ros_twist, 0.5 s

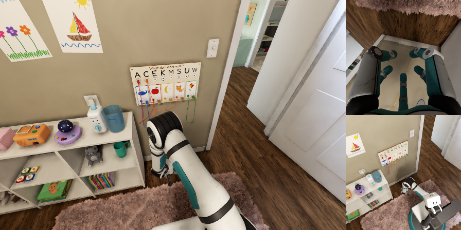R 568 72 492, 50 -35 -79, 74 64 19, 56, tips 0 -36 147, 34 -11 147, 21 29 147, -21 29 147, -34 -11 147. Base. Head -12 40. Camera 24 169 1431, 75 -16 -64, -21 -98 0

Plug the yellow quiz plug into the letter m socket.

twist: {linear: {x: -0.001, y: 0.001, z: -0.092}, angular: {x: 0.00, y: 0.00, z: 0.00}}
gripper: {position: 0.056}
thumb: {thumb_x: 0.000, thumb_y: 0.000, thumb_z: 0.000}
index: {index_x: 0.000, index_y: 0.000, index_z: 0.000}
middle: {middle_x: 0.000, middle_y: 0.000, middle_z: 0.000}
ring: {ring_x: 0.000, ring_y: 0.000, ring_z: 0.000}
little: {little_x: 0.000, little_y: 0.000, little_z: 0.000}
cmd_vel: {linear: {x: 0.000, y: 0.000}, angular: {z: 0.000}}
head: {pan: 0.00, tilt: 0.00}
